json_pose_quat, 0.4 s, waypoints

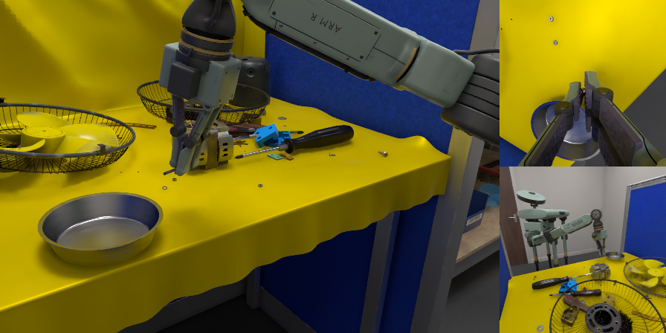R 357 700 81, 6 22 -97, -26 -94 -23, 4. Camera -207 534 307, 92 12 -38, 14 -99 3
{"arm": {"position": [0.357, 0.700, 0.081], "rotation": [0.112, -0.985, 0.134, -0.016], "gripper": 0.004}}

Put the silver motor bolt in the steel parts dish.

{"arm": {"position": [0.289, 0.739, 0.074], "rotation": [0.133, -0.991, 0.014, -0.011], "gripper": 0.000}}
